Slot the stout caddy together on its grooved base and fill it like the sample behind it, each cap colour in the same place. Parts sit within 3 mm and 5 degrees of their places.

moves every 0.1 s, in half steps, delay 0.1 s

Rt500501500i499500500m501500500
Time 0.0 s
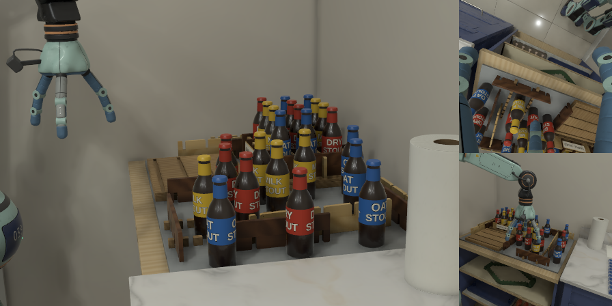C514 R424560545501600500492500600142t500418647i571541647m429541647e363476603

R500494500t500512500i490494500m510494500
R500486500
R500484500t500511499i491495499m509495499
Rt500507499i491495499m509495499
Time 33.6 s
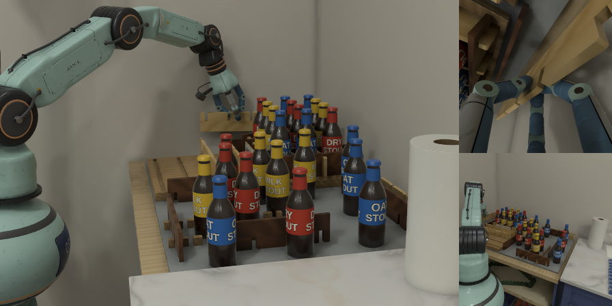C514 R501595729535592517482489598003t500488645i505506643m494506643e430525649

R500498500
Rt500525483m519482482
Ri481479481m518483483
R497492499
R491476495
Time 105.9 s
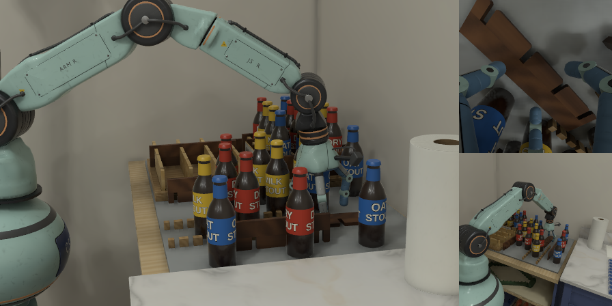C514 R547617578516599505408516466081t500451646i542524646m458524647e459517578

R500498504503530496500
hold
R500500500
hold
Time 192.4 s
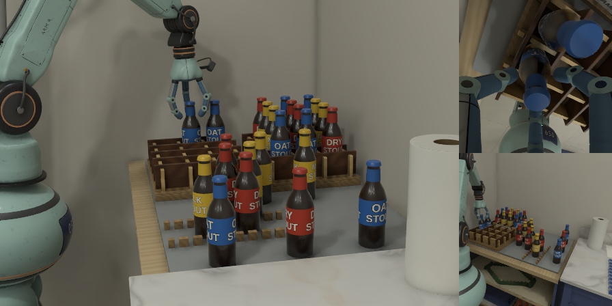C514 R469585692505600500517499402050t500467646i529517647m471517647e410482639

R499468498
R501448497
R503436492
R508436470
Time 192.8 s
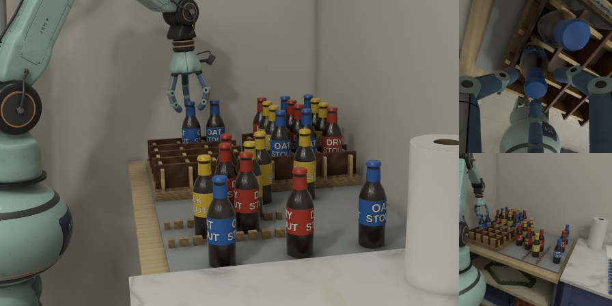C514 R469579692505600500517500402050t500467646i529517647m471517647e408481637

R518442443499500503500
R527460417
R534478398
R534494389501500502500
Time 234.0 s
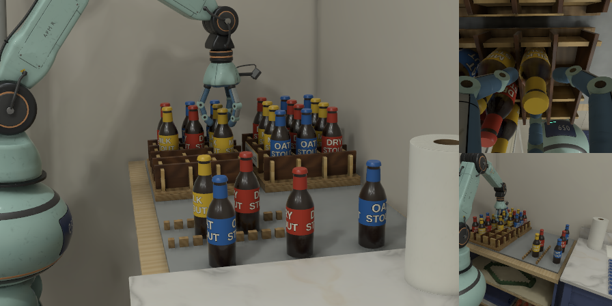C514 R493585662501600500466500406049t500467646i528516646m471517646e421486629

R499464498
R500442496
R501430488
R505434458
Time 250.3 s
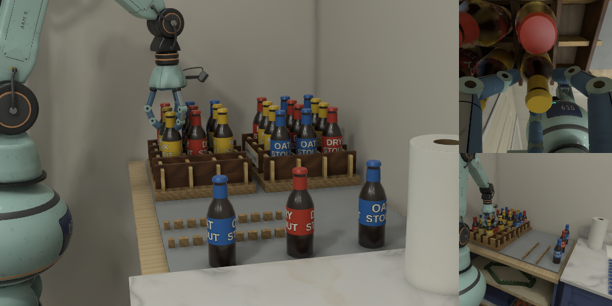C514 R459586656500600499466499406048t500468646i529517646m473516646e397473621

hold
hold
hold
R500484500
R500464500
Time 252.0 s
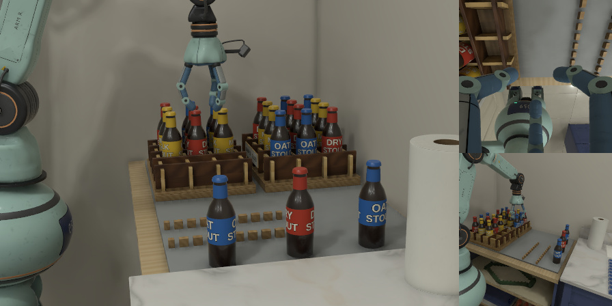C514 R487566610501600498466499406050t500467646i529517646m471517646e402474611

R566512390
R566512390498500496500
R566510390
R567510387496500497500
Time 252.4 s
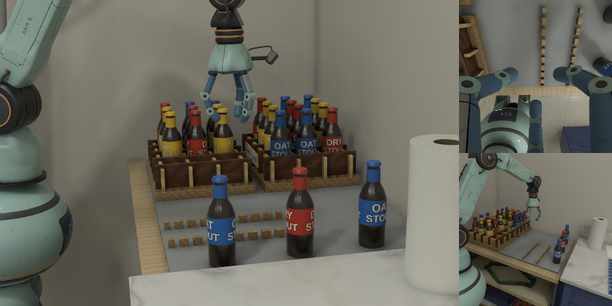C514 R501568586502600498466499406050t500467646i529517646m471517646e416480604

R567512387
R566512390
R568514389
R566518390496500497500
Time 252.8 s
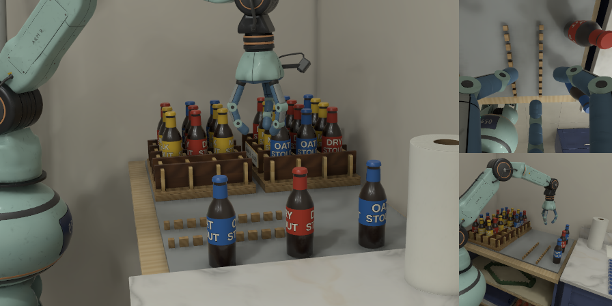C514 R515570562503600497466498406050t500467646i529517646m471517646e431492593

R560522397
R551524415
R536530444
R521532468
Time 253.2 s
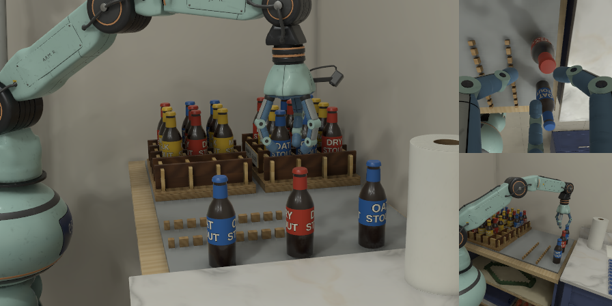C514 R527574541503600496466498406050t500467646i529517646m471517646e445511580

R509520487
hold
hold
R502530499t500505500i496498500m504497500
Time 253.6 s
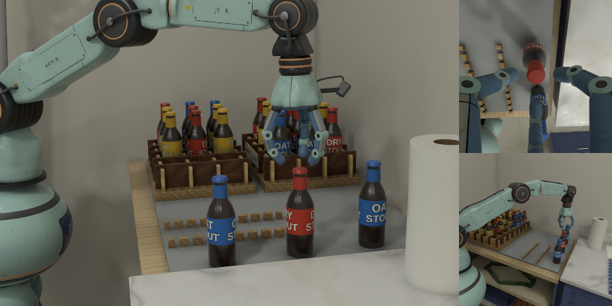C514 R529578539504600496466498406050t500467646i529517646m471517646e448517577

R503560496t500511500i490495500m509494500
R503564496t500511500i490495500m509494500
R502548499t500511500i490494500m510494500
R500526500t500510500i490494500m510495500
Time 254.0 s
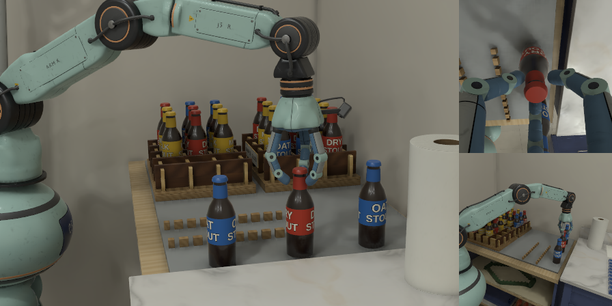C514 R530588538504600496466497406031t500477646i521512646m479512646e449519577

R500510500t500504499i495497498m505497498
Rt500513493i484490490m516491490
Rt500524485i471483477m529483478
Rt500529480i466480470m534481471
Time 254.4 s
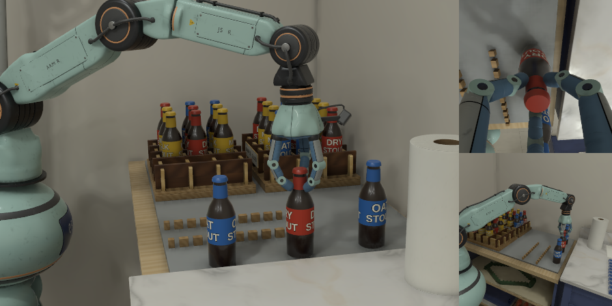C514 R530591538504600496466497406021t500482646i516510646m484509645e449519577

R500496500i466480471m534481472
R499482503
R497468508t500527482i467479472
R490458531
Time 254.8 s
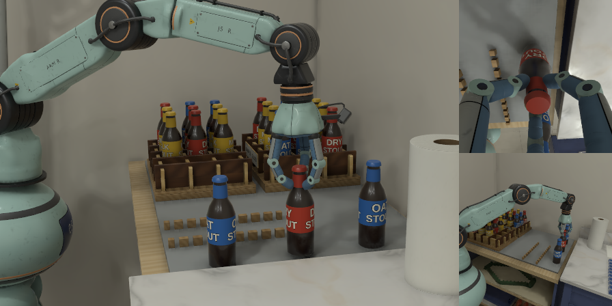C514 R530589539504600496465497406019t500484645i515510645m484509645e449519577

R480454558
R472454586
R467458606
R465464614
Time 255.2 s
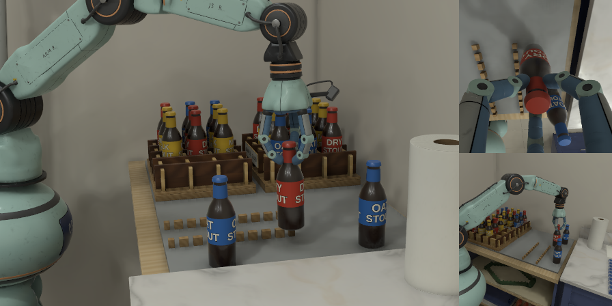C514 R525580553504600496466497406019t500484645i515510645m484509645e443507584

R464468616
R464470616
R462472617503500501500
R462472617
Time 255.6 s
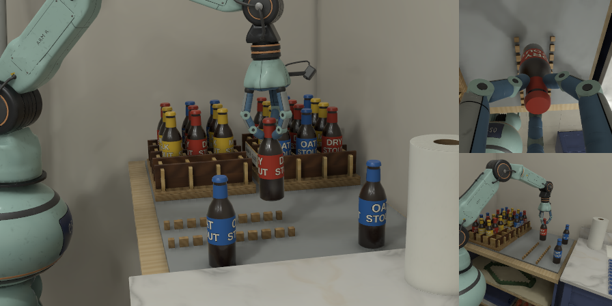C514 R517574578504600496465497406019t500484645i515510645m484509645e433493597

R464474616
R465474615
R464474616
R464472616
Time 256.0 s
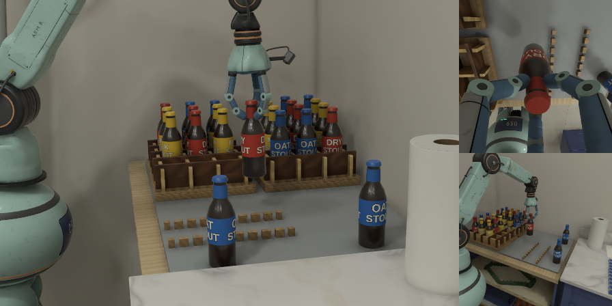C514 R509569603504600496465498406019t500484645i515510645m484509645e423484608

R464474616
R464478618
R466482613
R469488600
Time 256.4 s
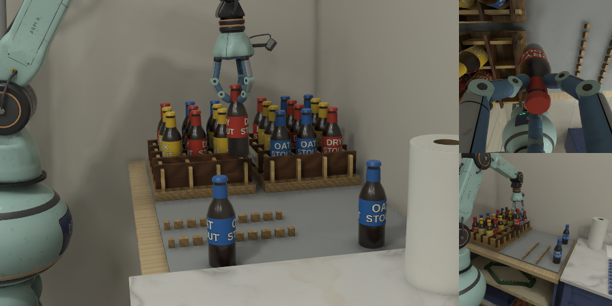C514 R501564629504600496465498406019t500484645i515510645m484509645e416480616

R473496585503500501500i468478472m534481472
R481510555
R490518531
R496512511
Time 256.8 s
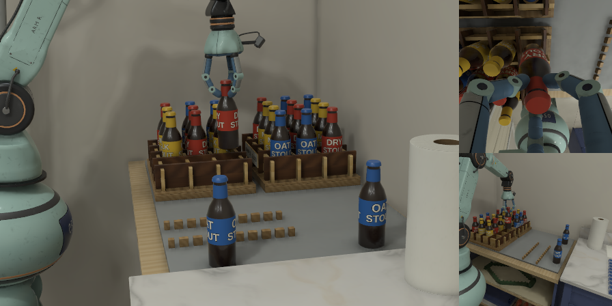C514 R495565645504600497465498406019t500484645i515510645m484509645e413479621

R501502502
R500498500
hold
R500500500
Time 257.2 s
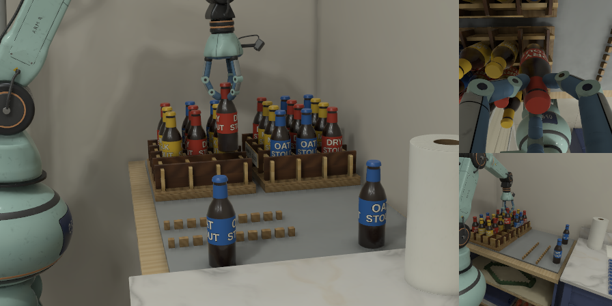C514 R495566645504600497465499406019t500484645i515510645m484509645e413480621

R502516499499500503500
R504534498
R504552500498500501500
R501560502
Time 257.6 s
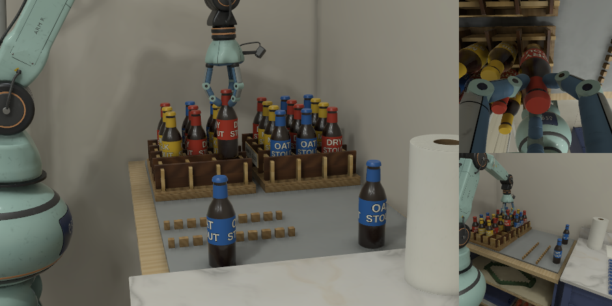C514 R496572645502600497465498406019t500484645i515510645m484509645e415481622

R498554501
R500540500
R500530500
R498522501
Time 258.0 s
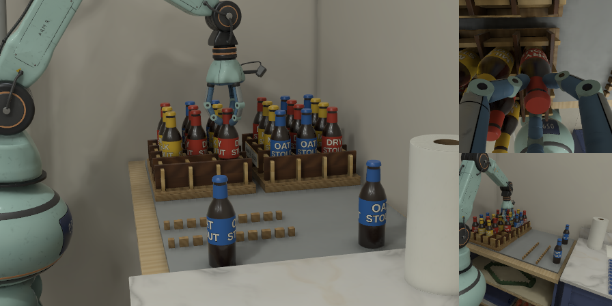C514 R496583645502600496465497406019t500484645i515510645m484509645e419483623

R498510501
hold
hold
R500500500t500521488i474482481m527485481
Rt500507497i490493495m510494495
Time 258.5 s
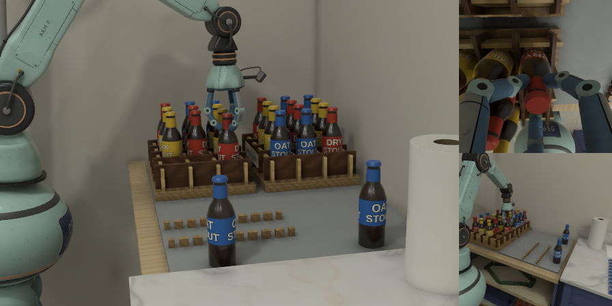C514 R496585646503600496465498406019t500483645i515510645m484509645e420484624

Rt500499500i501500500m499500500
Rt500497500i502502500m497502500
Rt500496500i504502500m496503500
Rt500487500i511506500m489507500
Rt500487501i513507501m490506501
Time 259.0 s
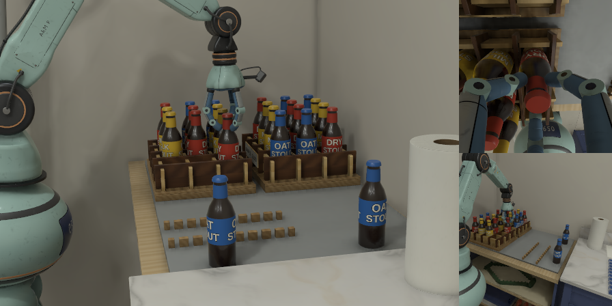C514 R496585646503600496465498406028t500479645i519512645m481511645e420484624

Ri509504501
Ri503501501
hold
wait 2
R500484500
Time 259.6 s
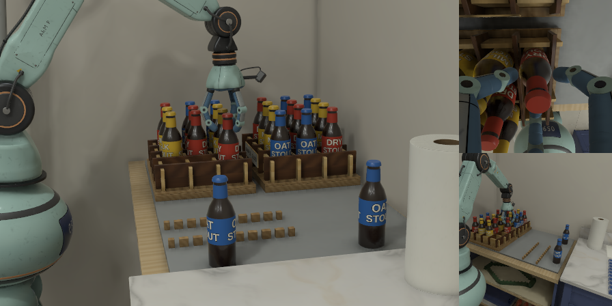C514 R496585646503600496465498406049t500467646i528516647m472516646e420484624

R499464498
R500442496
R499428489
R500424467
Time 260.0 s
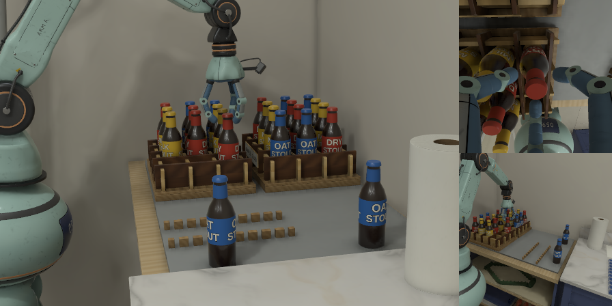C514 R496578645503600496466498406049t500467646i528516647m472516646e418482623

R497432437
R496452407501500502500
R495472385
R495490376
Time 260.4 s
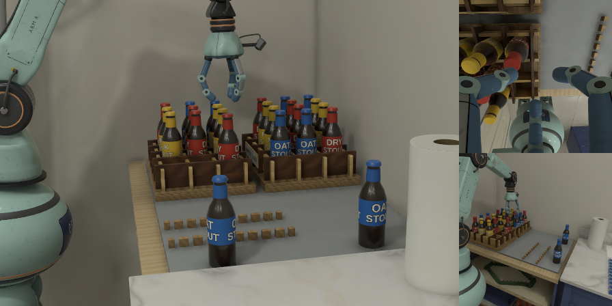C514 R495564632503600497466498406049t500467646i528516647m472516646e412478617

R495500376500500500500
R495508376
R495514376501500502500
R497516376
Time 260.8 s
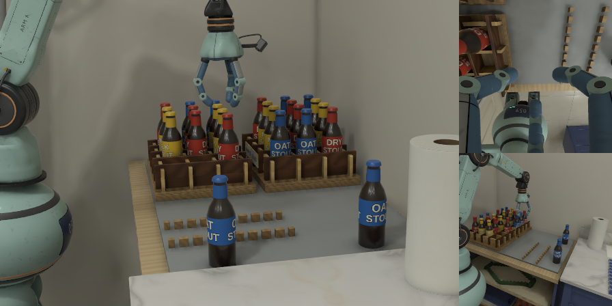C514 R495563605502600498466499406049t500467646i528516647m472516646e410477609

R496514374500500500500
R495512375500500500500
R495514375
R497516376
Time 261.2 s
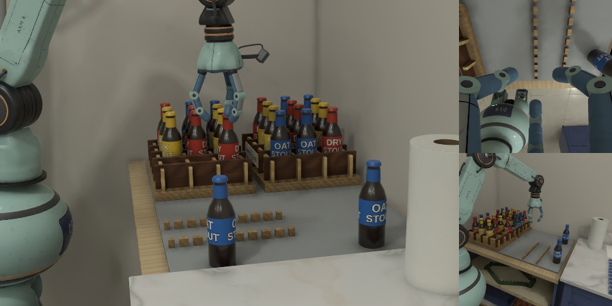C514 R494566578502600499466500406049t500467646i528516647m472516646e413479601

R497516376500500500500
R497518376
R496520378
R497524389498500501500
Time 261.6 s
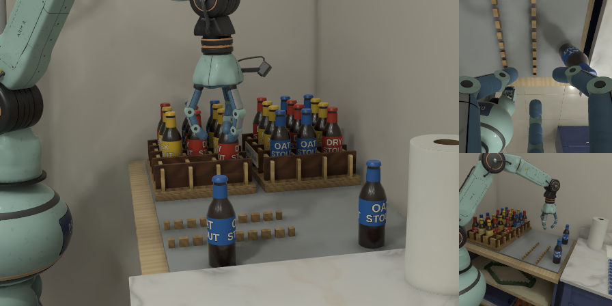C514 R493570551502600500466501406049t500467646i528516647m472516646e419484590

R496528407
R497532437
R499530465500500500500
R500518487
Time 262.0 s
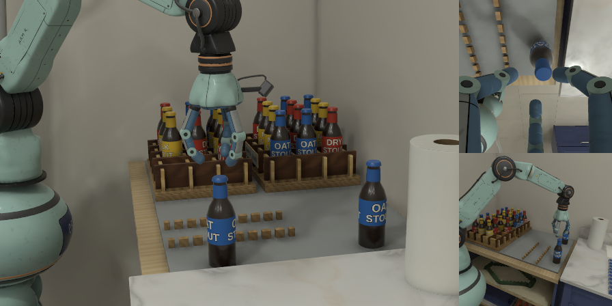C514 R493576530501600500466500406049t500467646i528516647m472516646e424491579

hold
hold
hold
R500530500t500511500i490494500m509495500
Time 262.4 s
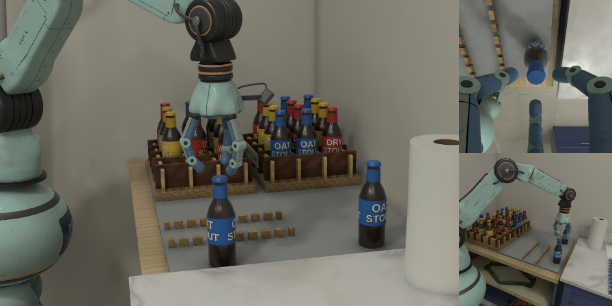C514 R493578529501600500466501406049t500467646i528516647m472516646e425492577

R502560499
R502564499t500511500i489494500m509494500
R500548500497500499500t500511500i490494499m510494500
R498528501t500504501i495497500m509495501
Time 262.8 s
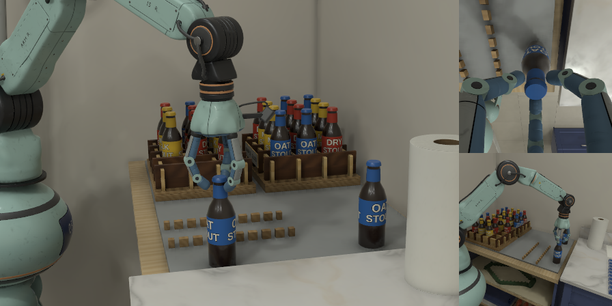C514 R493587528501600500466501406030t500477646i520511647m479512646e427494576

Rt500499500i500500499m504498500
Rt500506497i490495495m507496496
R500504500t500519489i475486484m521488485
Rt500529482i464480472m531482474
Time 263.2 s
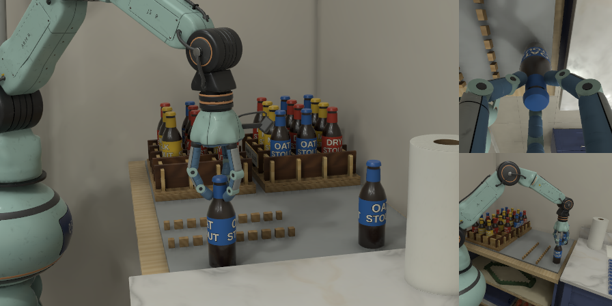C514 R493591528501600499466500406023t500480647i518510647m484509647e427495576

R500498500t500532480i461479468m535481470
R501484502i462478468m535481470
R500468509i463478468
R495456533i464477468
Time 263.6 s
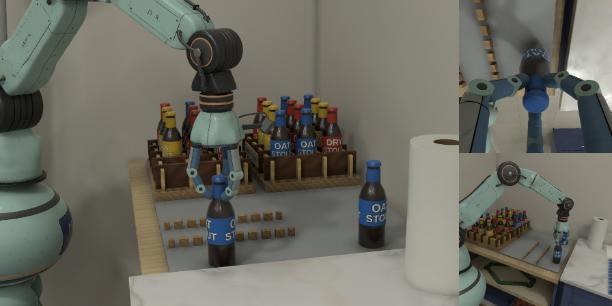C514 R493590529501600499466500406019t500483645i515510646m484508645e427495576

R491456561
R489454591
R488458612
R485464619
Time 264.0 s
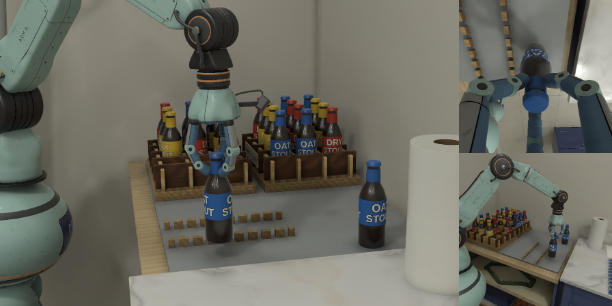C514 R491581541501600499466500406019t500482645i515510646m484508645e422487584

R486470621503500501500
R486472621
R485472624
R485474624i465476469m536482470
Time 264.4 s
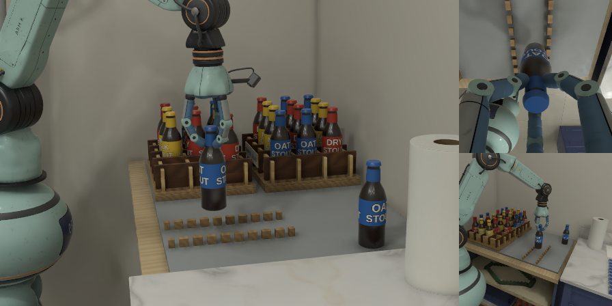C514 R488575567501600499466500406019t500482645i515510646m484508645e413479597

R485474624
R487474623
R487474623
R487474623
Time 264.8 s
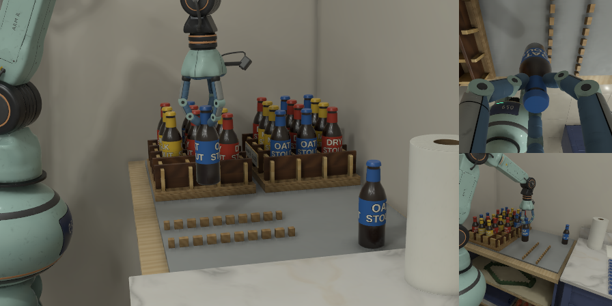C514 R485570594501600499466500406019t500482645i515509646m485508645e404475607

R486474626
R485478624
R488482620
R489488609
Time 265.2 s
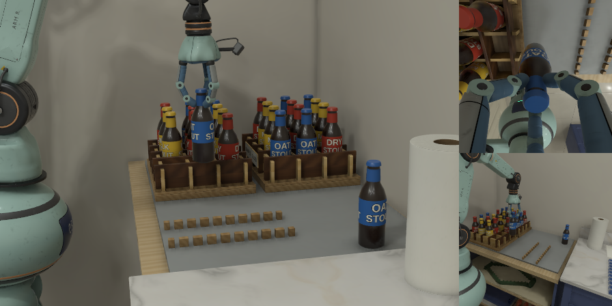C514 R481565621501600500466500406019t500482645i515509646m485508645e399473613

R489496591
R495510560
R498518534
R500514513
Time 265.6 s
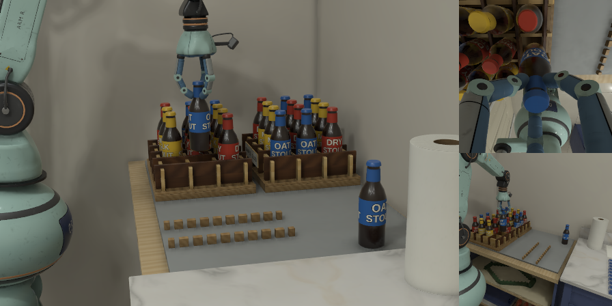C514 R479564640501600500466500406019t500482645i515509646m485508645e399474616

Ri465475469m536483470
R500498500
hold
R500500500
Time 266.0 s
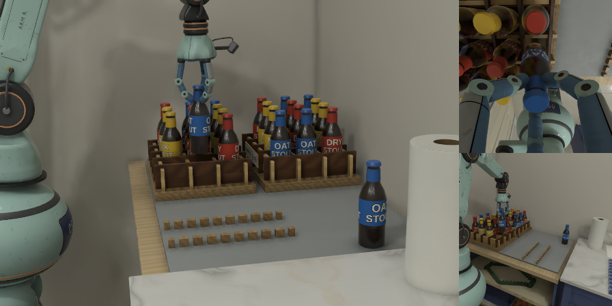C514 R478566642501600501466501406019t500482645i516509646m485508645e400474617

R502516499
R502534499498500501500
R500550500
R500556500
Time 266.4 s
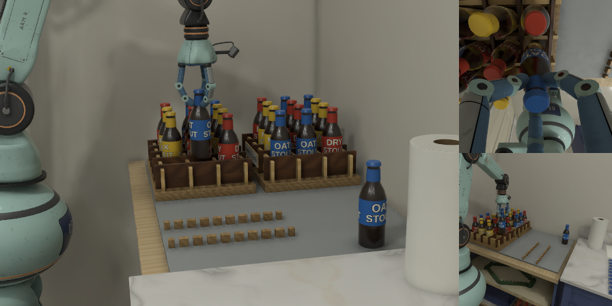C514 R479570642500600500466500406019t500482645i516509646m485509645e402475618

R500552500
R500542500
R500530500
R500520500
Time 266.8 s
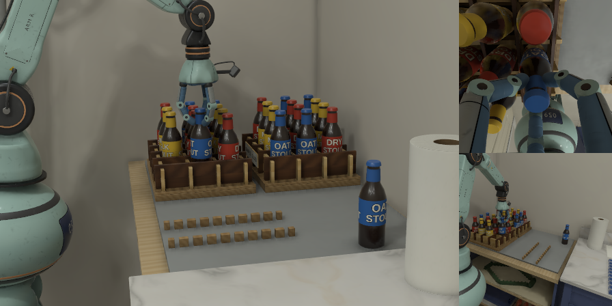C514 R479582642500600500466500406019t500482645i516509646m485509645e407476619

R499510498
hold
hold
hold
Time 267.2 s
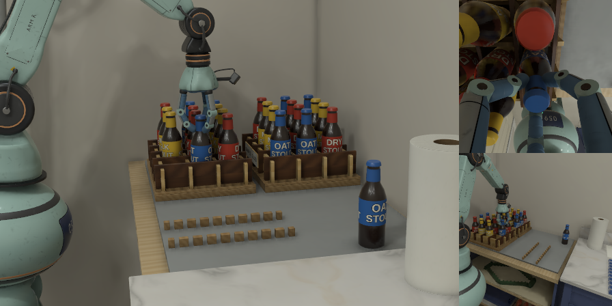C514 R479585642500600500466500406019t500482645i516509646m485509645e408477620

R500496500
R500494500
R499496498i464476467
R501500497
hold
